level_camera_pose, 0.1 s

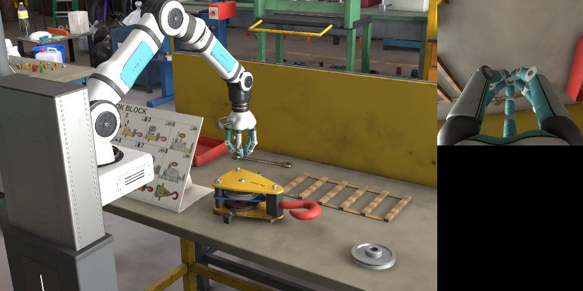R 49 747 1903, 0 100 -1, 22 1 98, 15, tips 0 -17 146, 15 -5 146, 9 12 146, -8 11 145, -14 -5 146. Base. Camera 833, -1 35 94, 100 4 0
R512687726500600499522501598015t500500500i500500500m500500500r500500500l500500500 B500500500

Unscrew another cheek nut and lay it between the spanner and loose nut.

R513693733500600500553500585000t500512493i484502491m493490493r506491494l515502491
